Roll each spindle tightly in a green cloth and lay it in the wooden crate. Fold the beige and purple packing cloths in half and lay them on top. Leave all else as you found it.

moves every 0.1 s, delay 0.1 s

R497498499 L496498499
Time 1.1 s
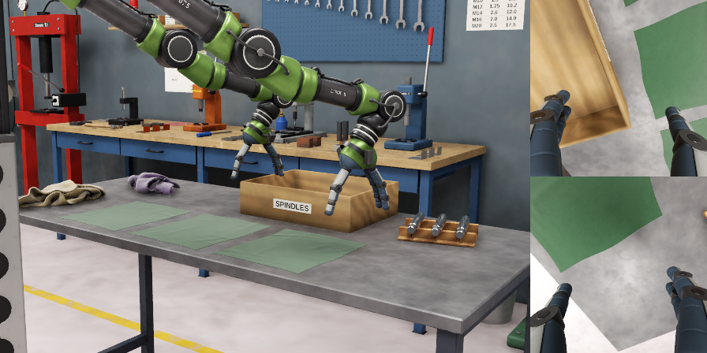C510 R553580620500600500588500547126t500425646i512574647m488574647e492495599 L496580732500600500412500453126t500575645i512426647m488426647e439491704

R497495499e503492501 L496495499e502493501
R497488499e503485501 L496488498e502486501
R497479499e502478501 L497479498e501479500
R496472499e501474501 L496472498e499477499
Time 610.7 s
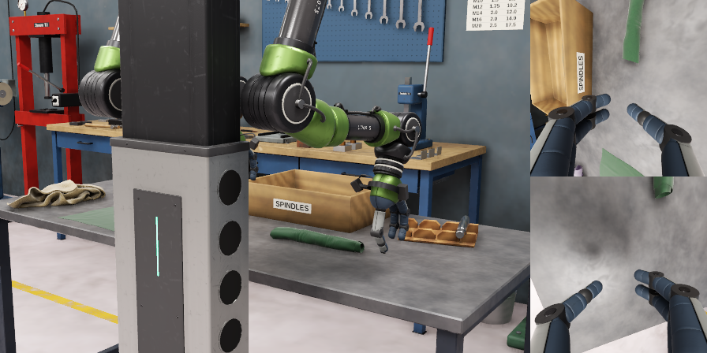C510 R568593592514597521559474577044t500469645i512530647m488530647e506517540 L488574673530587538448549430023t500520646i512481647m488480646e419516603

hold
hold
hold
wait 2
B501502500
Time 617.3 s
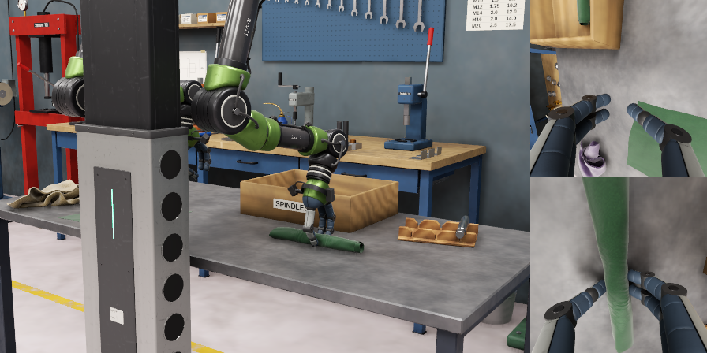C510 R535608654508599511556486581025t500477646i512520648m488520648e477525610 L453579738530587538447548431023t500520646i512481647m488480646e385522668

Rt500531485i500475489m500475489
Rt500533484i500473488m500473488
Rt500532484
hold
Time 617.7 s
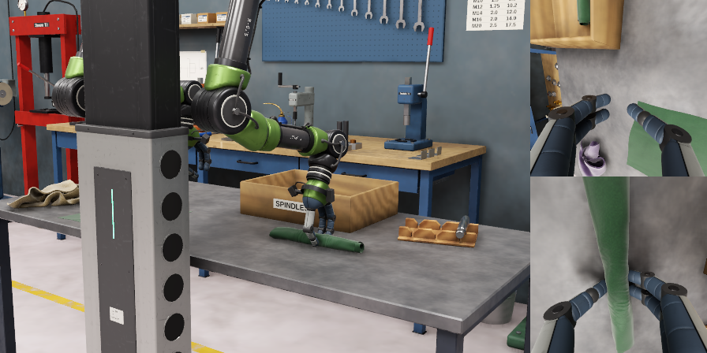C510 R536608654508599512556486581023t500479645i512519647m488520647e477525610 L453579738530588538447548431023t500520646i512481647m488480646e385522668

hold
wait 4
R500500500
R500497500
R500493499501500499500
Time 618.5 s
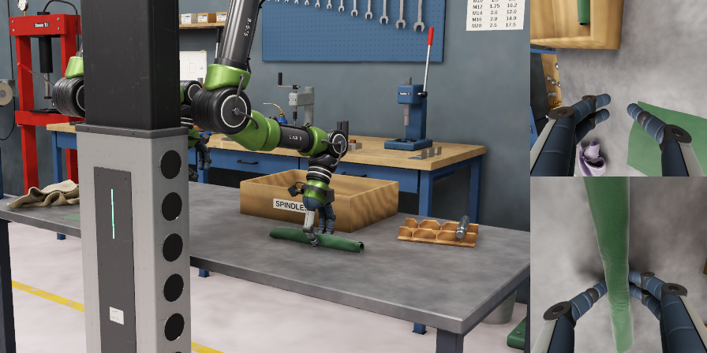C510 R535608654508599512556486581023t500479645i512519647m488520647e477525610 L453579738530588538447548431023t500520646i512481647m488480646e385522668

R500489499502500498500
R499487499503500498500
R499487500503500498500
R499489500
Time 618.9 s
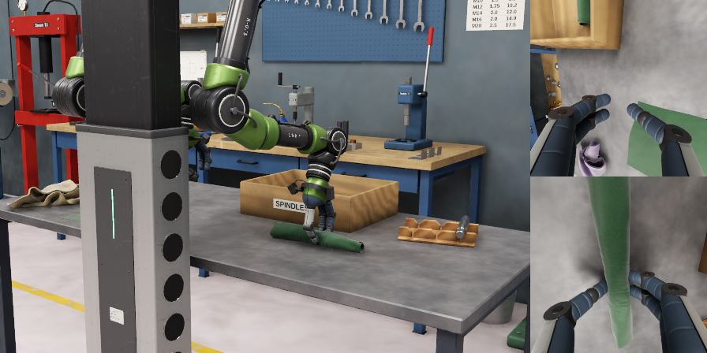C510 R536606654509599513556484581023t500479645i512519647m488520647e476525609 L453579738530588538447548431023t500520646i512481647m488480646e385522668

R499492500
hold
hold
hold
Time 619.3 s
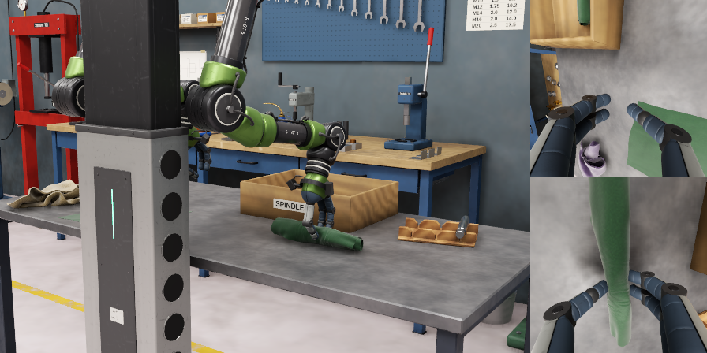C510 R535604654510598515556482581023t500479645i512519647m488520647e474524608 L453579738530588538447548431023t500520646i512481647m488480646e385522668

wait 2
R499500498
R498502497499500500500
R497505495499500501500
R496506495498500501500
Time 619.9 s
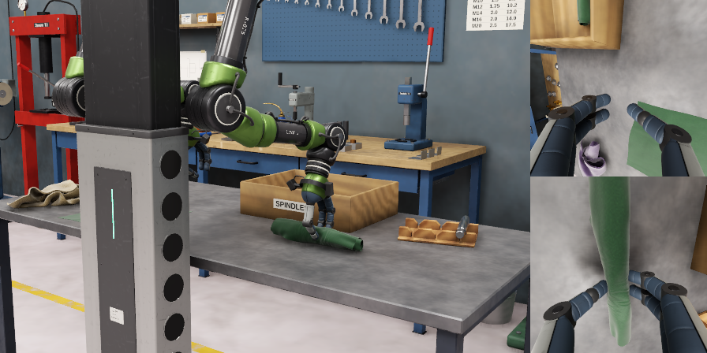C510 R535604654510598515556482581023t500479645i512519647m488520647e474524608 L453579738530588538447548431023t500520646i512481647m488480646e385522668

R496506495498500502500
R497505496
R498504497498500501500
R498503497
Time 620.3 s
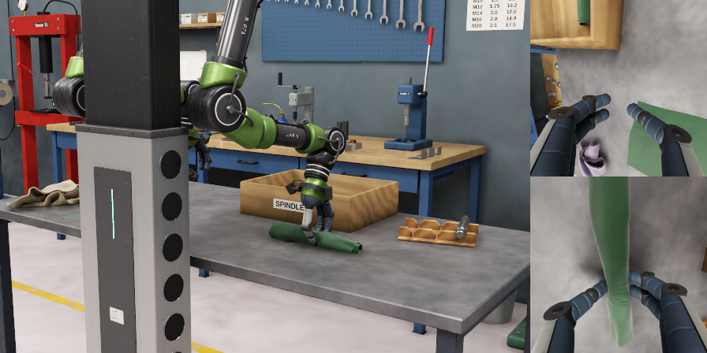C510 R534607652508599513556485581023t500479645i512519647m488520647e474524609 L453579738530588538447548431023t500520646i512481647m488480646e385522668

hold
hold
hold
hold
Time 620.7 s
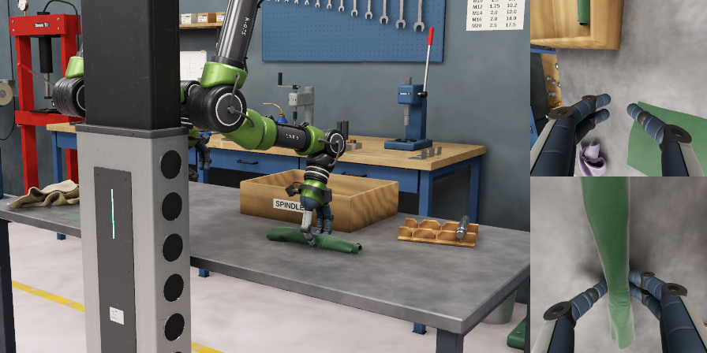C510 R534608652508599511556486581023t500479645i512519647m488520647e475524609 L453579738530588538447548431023t500520646i512481647m488480646e385522668

R500500500t500528487i500476490m500475490
Rt500514495i500489495m500488495
Rt500497500i500505499m500504499
Rt500491501i500510499m500510499
Rt500489501i500511499m500511499
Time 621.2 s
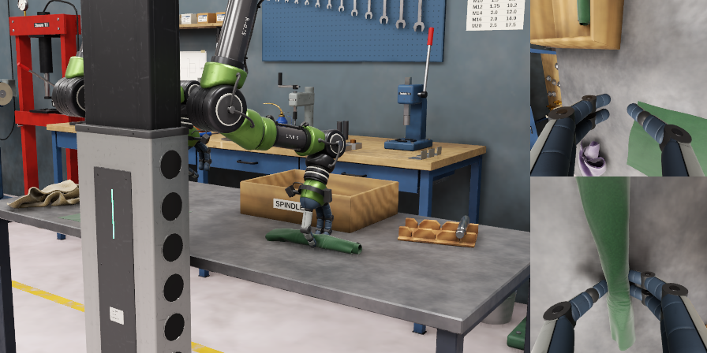C510 R534608652508599511556486581025t500478645i512520647m488521647e475524609 L453579738530588538447548431023t500520646i512481647m488480646e385522668

Rm500508500
Rt500497500i500503500m500503500
hold
hold
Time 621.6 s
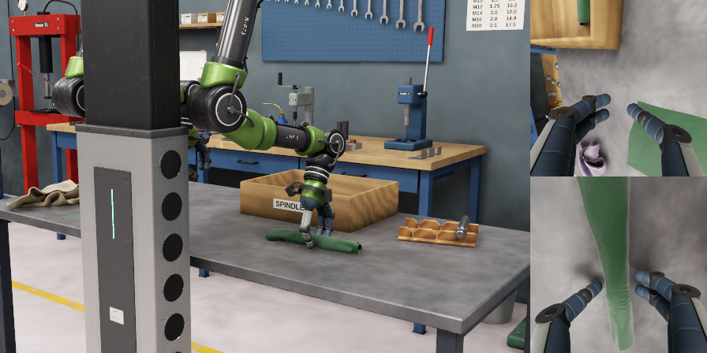C510 R534608652508599511556486581044t500469646i512530646m488530646e475524609 L453579738530588538447548431023t500520646i512481647m488480646e385522668

R500500500499500501500
R501500499
R503501498498500502500
R504501497497500502500
R505502497496500503500
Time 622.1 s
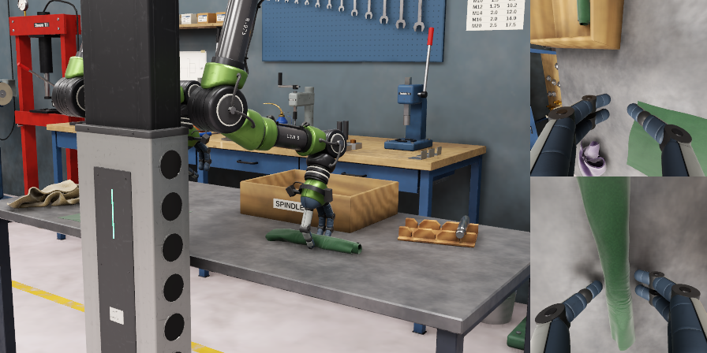C510 R534608651507599510556487582044t500469645i512530646m488530646e475525609 L453579738530588538447548431023t500520646i512481647m488480646e385522668

R505502497
R503502498
R501502499499500501500
R500502499
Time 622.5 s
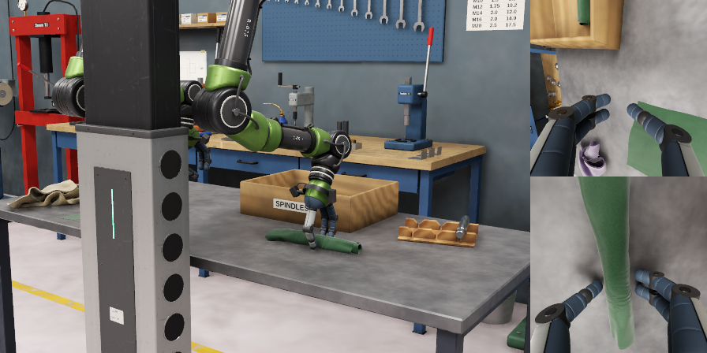C510 R535608651505600507557491582043t500469645i512530646m488530646e477526612 L453579738530588538447548431023t500520646i512481647m488480646e385522668

hold
hold
R501501499t500503500i500496500m500496500
R501501498500500500500t500504500m500495500
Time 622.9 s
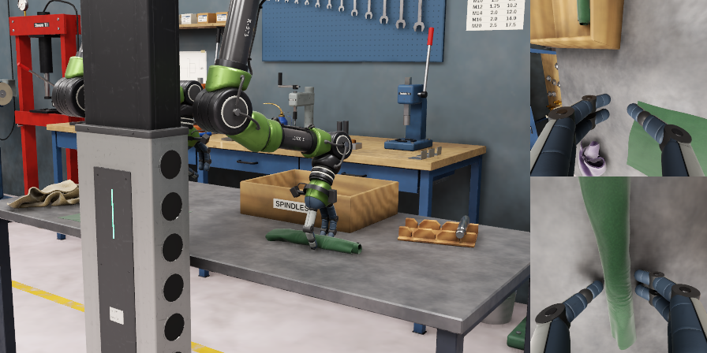C510 R536609650504600506557493582042t500470645i512530646m488530646e478526612 L453579738530588538447548431023t500520646i512481647m488480646e385522668

Ri500496500
R500501499499500500500t500504500i500496500m500495500
Rt500504500i500496500m500495500
R500501500i500496500
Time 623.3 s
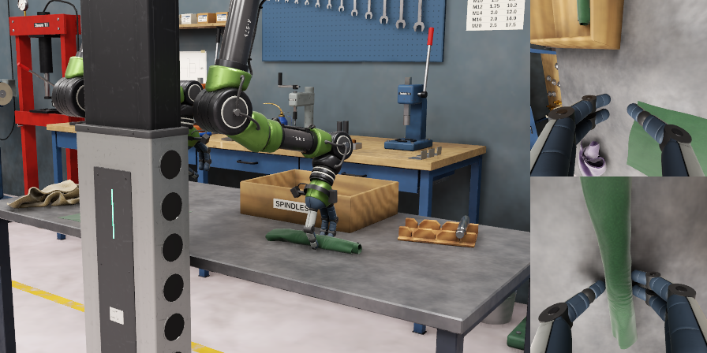C510 R536609650503600505557494582033t500474645i512525646m488524646e478526612 L453579738530588538447548431023t500520646i512481647m488480646e385522668

Rt500504500i500496500m500495500
Ri500496500m500495500
R500501500t500504500i500495500m500495500
Ri500495500m500494500
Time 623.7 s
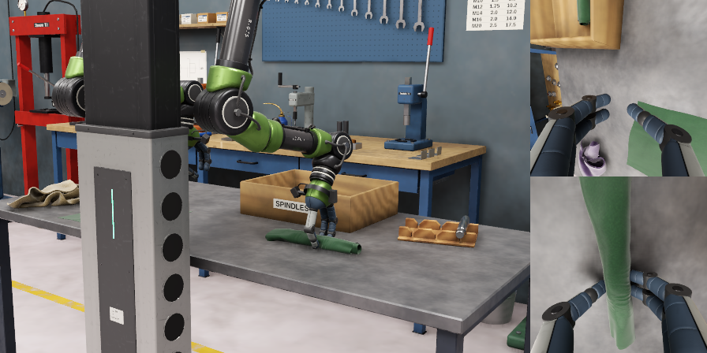C510 R536609650504600505557494582027t500477645i512522647m488521647e478526612 L453579738530588538447548431023t500520646i512481647m488480646e385522668

Rt500504501i500495500m500494500
Ri500494499m500493499
Rt500500499i500493499m500495499
Rt500500499m500497498
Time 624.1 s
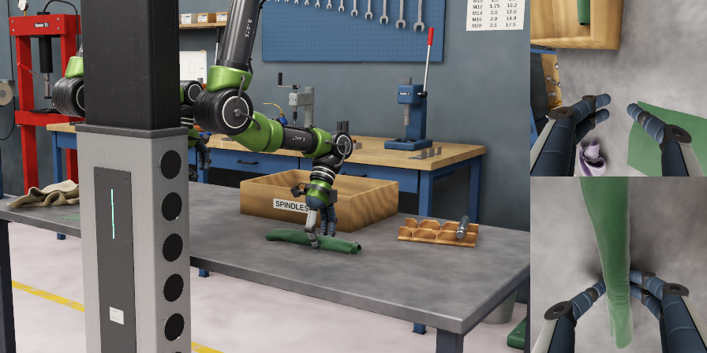C510 R536609650504600505557494582026t500477646i512521647m488520648e478526612 L453579738530588538447548431023t500520646i512481647m488480646e385522668

Rt500509497i500493498m500491497
Rt500522492i500485494m500482493
Rt500532485i500476489m500474489
R500499499501500499500t500533484i500474489m500472488
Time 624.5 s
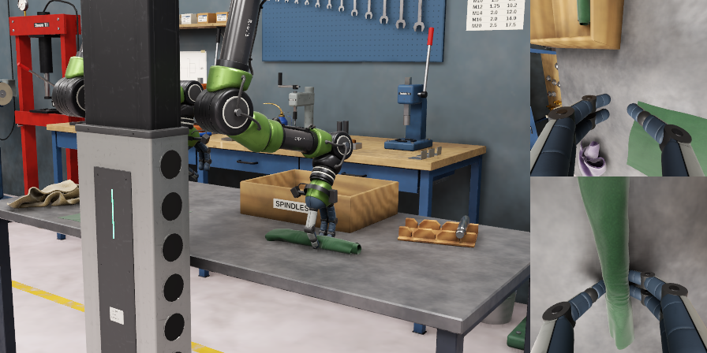C510 R536609650504600505557494582024t500478645i512519647m488519647e478526612 L453579738530588538447548431023t500520646i512481647m488480646e385522668

R500496499502500499500
R500492499504500498500
R499487499505500497500
R499485499505500496500i500474488
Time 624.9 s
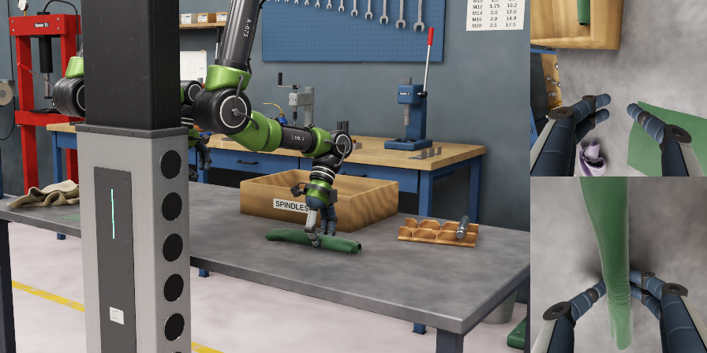C510 R536608650505600508557491582024t500479645i512520647m488520648e477526612 L453579738530588538447548431023t500520646i512481647m488480646e385522668

R499484499505500496500
hold
R499491500
hold
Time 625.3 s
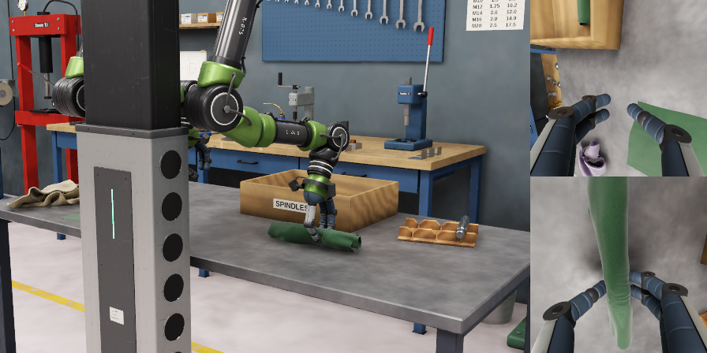C510 R536604650509599512556485581024t500479645i512520647m488520648e473524610 L453579738530588538447548431023t500520646i512481647m488480646e385522668

hold
hold
hold
hold
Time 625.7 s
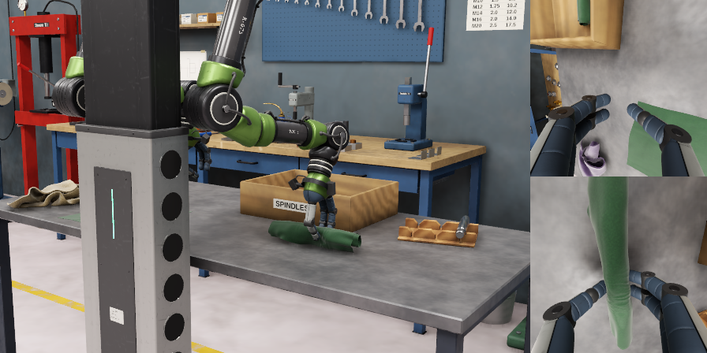C510 R536603650509599513556485581024t500479645i512520647m488520648e473524609 L453579738530588538447548431023t500520646i512481647m488480646e385522668

hold
R498494504502500499500
R497488510504500498500
R494481518506500496500
R492475524507501495500
R490469530509501493500
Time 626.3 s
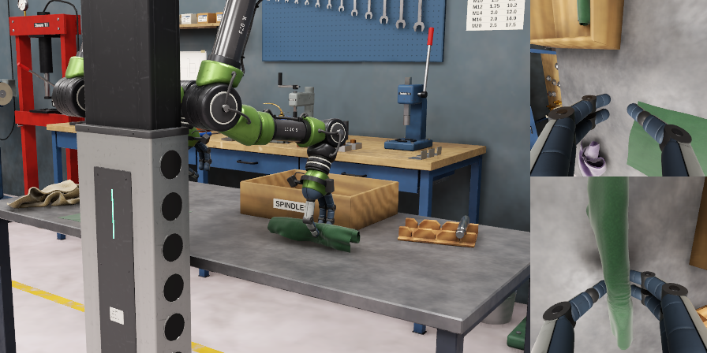C510 R535601653511598516556481581024t500479644i512520647m488520648e472523608 L453579738530588538447548431023t500520646i512481647m488480646e385522668

R490465534511501493500
R489462536512500492500
R490461537512500492500
R491462539512500492500
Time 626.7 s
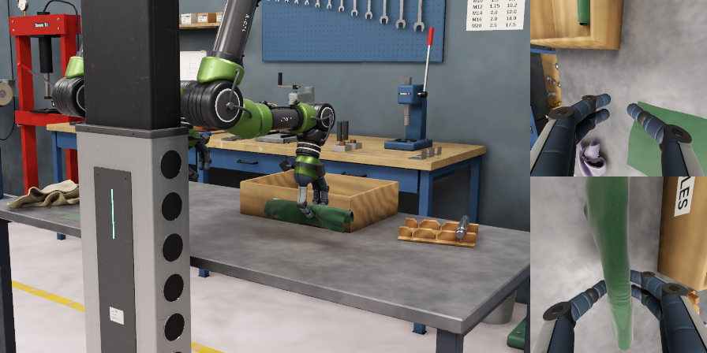C510 R532591663519595525555468577023t500479644i512520647m488520648e474522600 L453579738530588538447548431023t500520646i512481647m488480646e385522668

R493464540511501493500
R497467543510501494500
R500470545509501495500
R504474547508500495500
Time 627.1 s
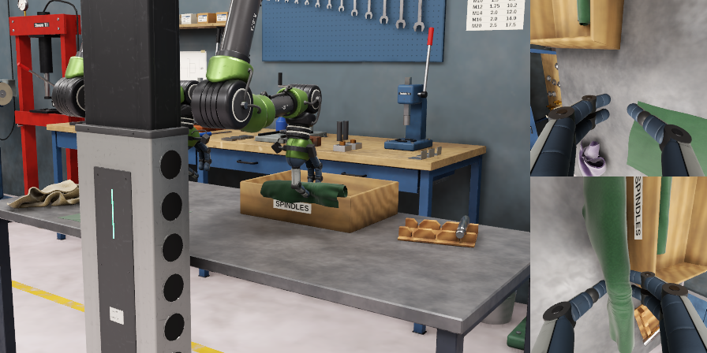C510 R530579677527589536552455572023t500479645i512519647m488519647e480522595 L453579738530588538447548431023t500520646i512481647m488480646e385522668

R506479549507500495500
R509484551505500497500
R512489551503501498500
R514494551
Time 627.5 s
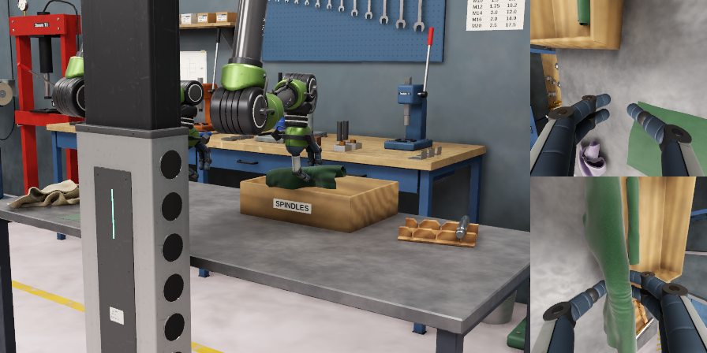C510 R532572692532585543550447569022t500479645i512519647m488518647e488526602 L453579738530588538447548431023t500520646i512481647m488480646e385522668

R515496551
R516498552
R516498551m500474488
R516498551501501500500
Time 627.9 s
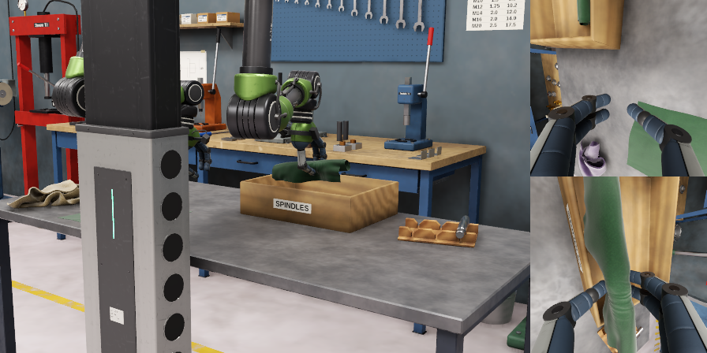C510 R537571709533584543550446568022t500479645i512519647m488518647e496529618 L453579738530588538447548431023t500520646i512481647m488480646e385522668

R516499550
R517503550499501501500
R518508548498500503500
R520514546496500504500
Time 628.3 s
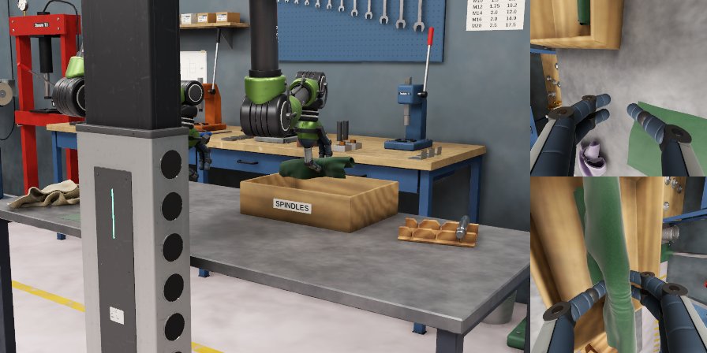C510 R543572726533584543551446567022t500479645i512519647m488518647e502530635 L453579739530588538447548431023t500520646i512481647m488480646e385522668

R521518543495500505500
R522521542494500505500
R522524540494500505500
R520529536493500505500
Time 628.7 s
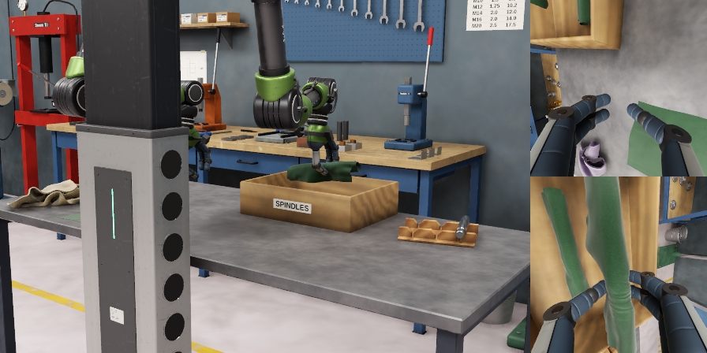C510 R549578741529588538553452570022t500479645i512519647m488518647e510526653 L453580739530588538447548431023t500520646i512481647m488480646e385522668

R518535530493500506500
R514538522493500506500
R511537515493500506500
R506531508494500505500
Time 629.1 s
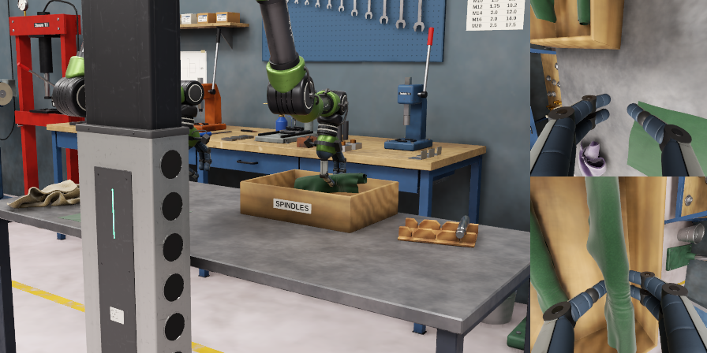C510 R556590753523592531556461573022t500479645i512519647m488518647e518519670 L453580739530588538447548431023t500520646i512481647m488480646e385522668

R503525503494500504500
R499518499495500504500
R497512496495500504500
R495509493495500504500
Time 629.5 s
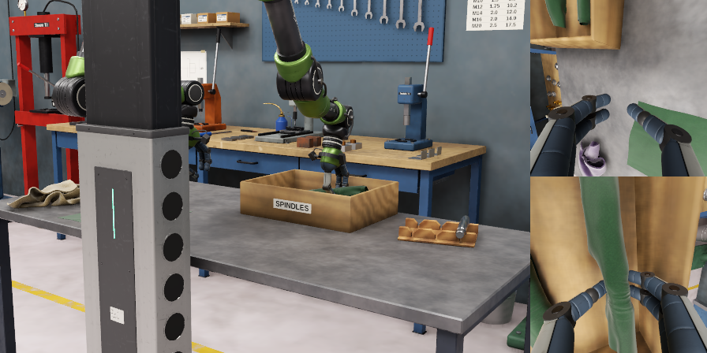C510 R558600755518595524558470576022t500479645i512519647m488518647e524511681 L453580739530588538447548431023t500520646i512481647m488480646e385522668

R493507490495500504500
R492506488494500504500
R491505487494500505500
R491504488494500505500
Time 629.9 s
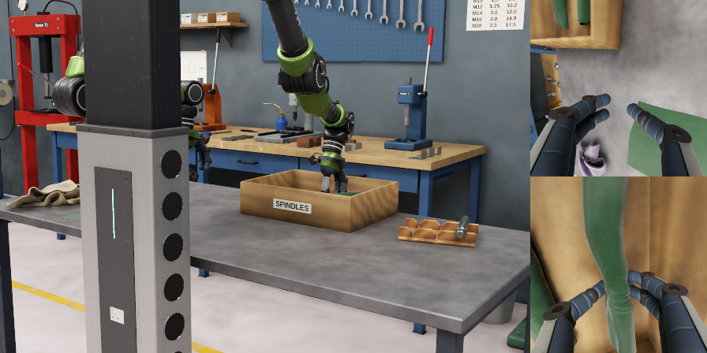C510 R556603752514597518559477577023t500479645i512519647m488518647e526507685 L453580739530588538447548431023t500520646i512481647m488480646e385522668

R491503489494500504500
R493503490495500503500
R495501493
R497500495498500501500
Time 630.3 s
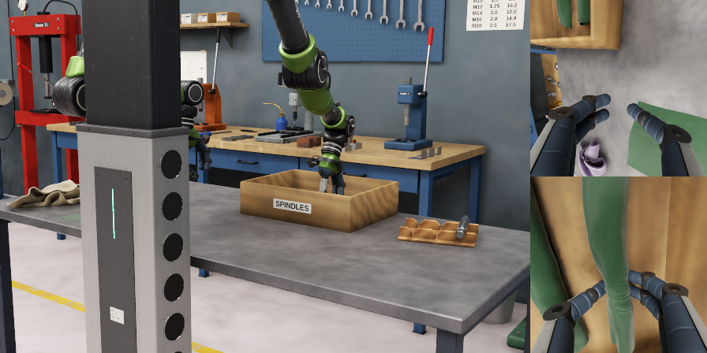C510 R553605749509599512560485579023t500479645i512519646m488518648e527504688 L453580739530588538447548431023t500520646i512481647m488480646e385522668

R498499497
hold
hold
hold
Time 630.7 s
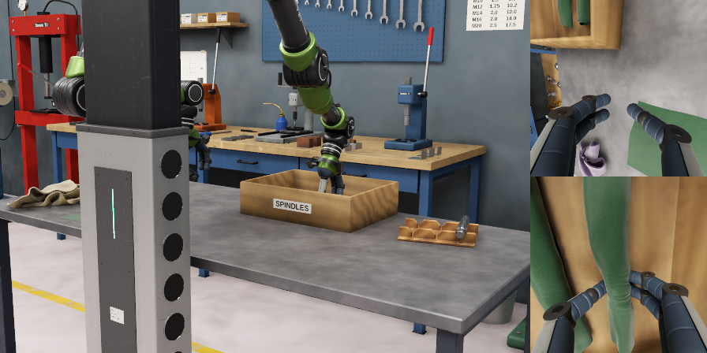C510 R552606748508599511560487579022t500479644i512519646m488519648e528503689 L453580739530588538447548431023t500520646i512481647m488480646e385522668

hold
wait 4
R498496497
R497495496
R495495493499500501500
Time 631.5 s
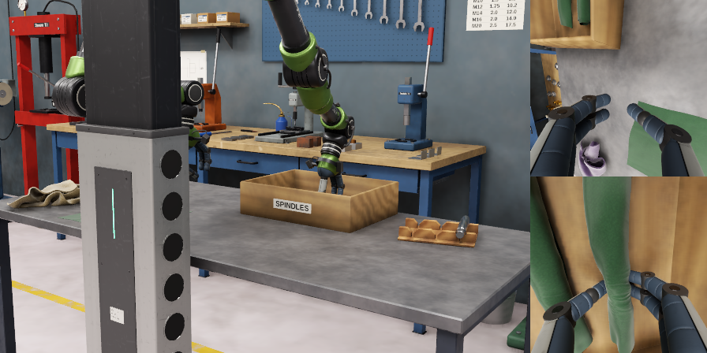C510 R552606748508599511560487579022t500479644i512519646m488519648e528503689 L453580739530588538447548431023t500520646i512481647m488480646e385522668

R494495491498500501500
R493496489498500502500
R492497489498500502500
R492499490498500502500
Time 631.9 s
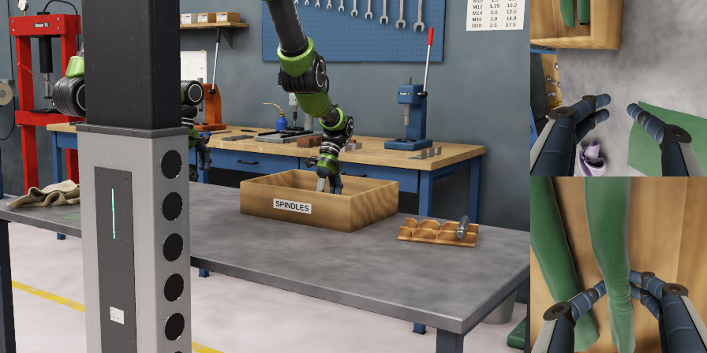C510 R550605745507599509560489579022t500479644i512519647m488519648e526507685 L453580739530588538447548431023t500520646i512481647m488480646e385522668

R493498491498500502500
R495499493498500501500
R497499495498500501500
R498499497
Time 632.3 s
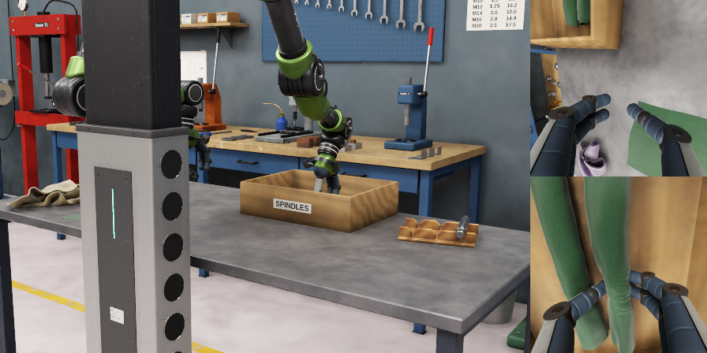C510 R548605743505600507560492579022t500479644i512519646m488519648e524509683 L453580739530588538447548431023t500520646i512481647m488480646e385522668

hold
hold
hold
R500499499
hold
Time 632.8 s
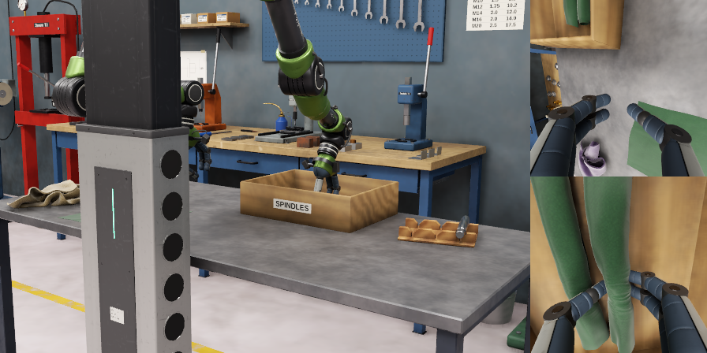C510 R548606742504600505561493579022t500479644i512519646m488519648e525508683 L453580739530588538447548431023t500520646i512481647m488480646e385522668

hold
R500499500
hold
hold
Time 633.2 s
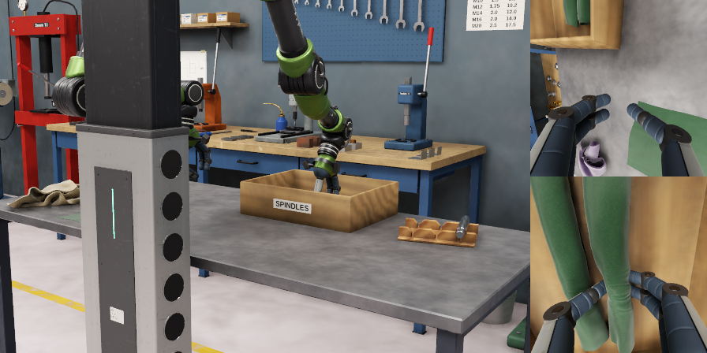C510 R548606743504600505561493579022t500479644i512519646m488519648e525508684 L453580739530588538447548431023t500520646i512481647m488480646e385522668

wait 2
R500500500t500528487i500478491m500476489
R501500500t500515494i500489495m500488494
R501499500t500499500i500502499m500501498
R501498500t500494501i500506500m500506499
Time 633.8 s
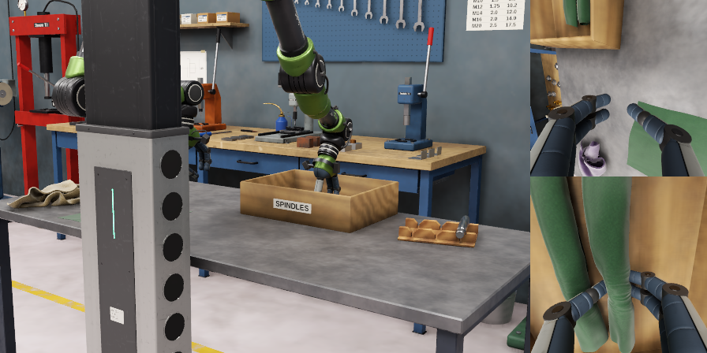C510 R548606743504600505560493579023t500479644i512519647m488519648e526507685 L453580738530588538447548431023t500520646i512481647m488480646e385522668

Rt500493501i500506500m500506499
Rt500494501i500506500m500506499
Rt500498501i500502501m500502500
hold
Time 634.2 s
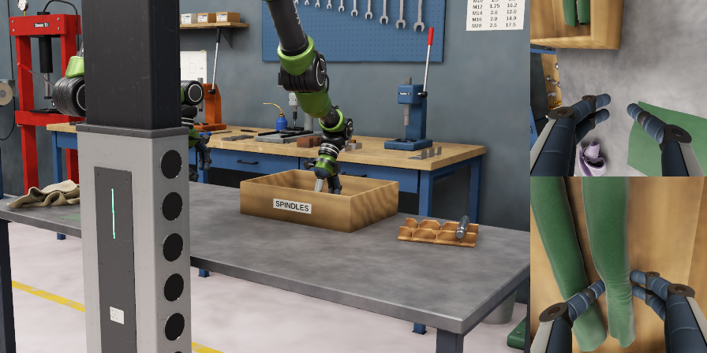C510 R549606743504600505560493579035t500473645i512525646m488525646e526506686 L453579739530588538447548431023t500520646i512481647m488480646e385522668

Rt500501500i500499500
hold
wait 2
R499495499502500499500
R499490498504500498500
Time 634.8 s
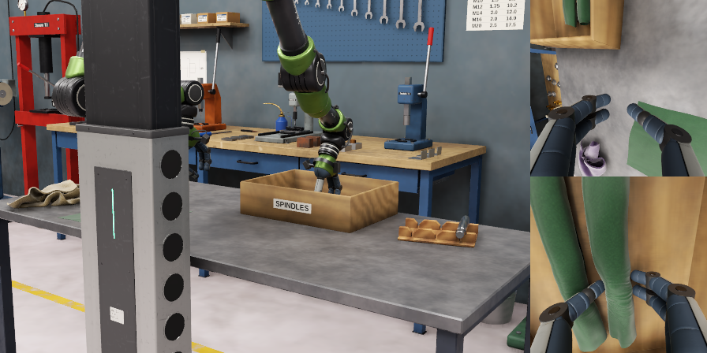C510 R549606743504600505560493579035t500473645i512525646m488526647e526506686 L453580739530588538447548431023t500520646i512481647m488480646e385522668

R499483498506500496500
R499476497508500494500
R499471496510500492500
R498467495512500490500
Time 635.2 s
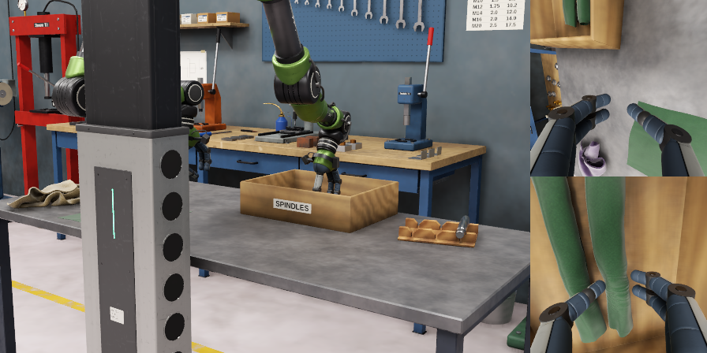C510 R549601743509599512560485579035t500473645i512525646m488526647e522514677 L453580739530588538447548431023t500520646i512481647m488480646e385522668

R498466493513500490500
R499466491514500490500
R500468486512500491500
R501471480510500492500
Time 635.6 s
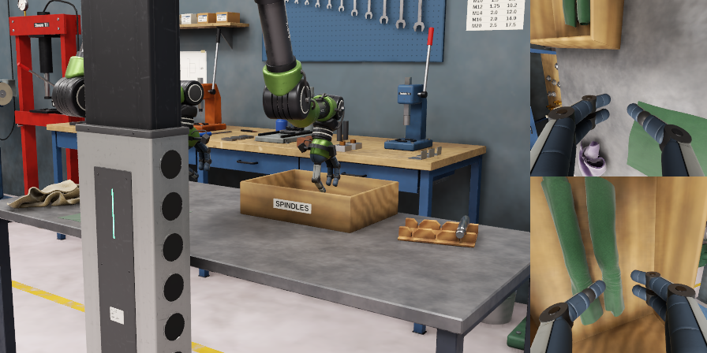C510 R549590742520595526557467575035t500473645i512525646m488526647e515522663 L453580739530588538447548431023t500520646i512481647m488480646e385522668

R502473476509500493500
R503475474508500494500
R504477475507500494500
R503480476506500495500
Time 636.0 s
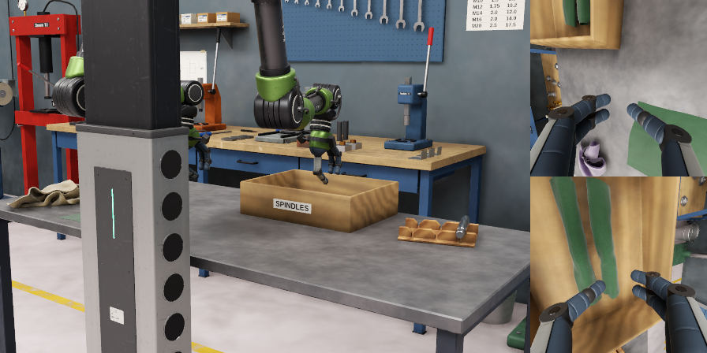C510 R550581735527590535554456571035t500473645i512525646m488526647e509527650 L453580738530588538447548431023t500520646i512481647m488480646e385522668

R503484480505500496500
R502487485504500497500
R501492491
hold
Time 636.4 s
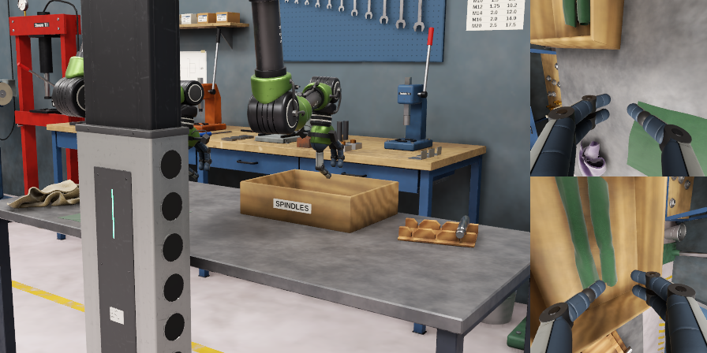C510 R551576729530586540552449569035t500473645i512525646m488526647e506529641 L453579738530588538447548431023t500520646i512481647m488480646e385522668

hold
hold
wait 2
R505499494500498500500t500497500i500504500m500503500
R511499489500495500500
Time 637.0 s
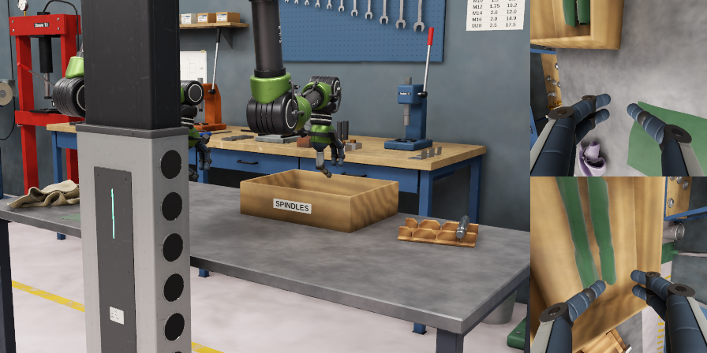C510 R551575728531586541552449568035t500473645i512525646m488526647e506529640 L453580739530588538447548431023t500520646i512481647m488480646e385522668

R520499481499492500500t500497500
R527500475498489500500
R534500469498486501500
R539499466498484501500
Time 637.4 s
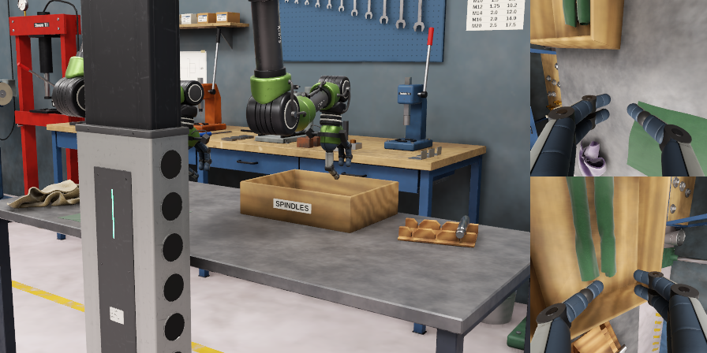C510 R557575722527587542546450574041t500470646i512529646m488529647e506529639 L453580739530588538447548431023t500520646i512481647m488480646e385522668

R541499464498483501500
R542499463497483501500
R542500463497483501500
R541500464497483500500
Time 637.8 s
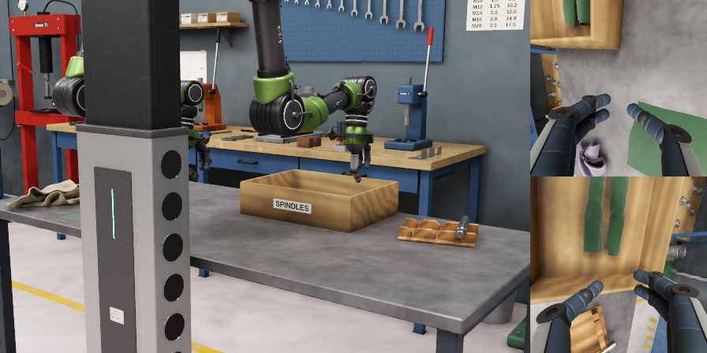C510 R571575711517588545532452582042t500470646i512529646m488529647e508529638 L453579738530588538447548431023t500520646i512481647m488480646e385522668

R538501467496482500500
R535501471495481499500
R531503475494480499500
R528503477493480498500
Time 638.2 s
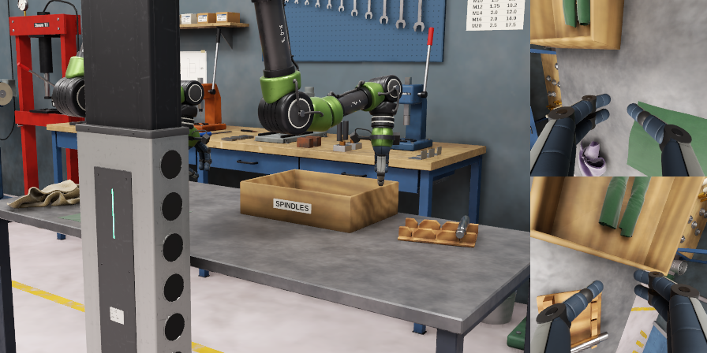C510 R583576701507590544514456589042t500470646i512529646m488529647e513529639 L453579738530588538447548431023t500520646i512481647m488480646e385522668

R526504479493480498500
R526504480493479498500
R526504480493479498500
R526504480493479498500
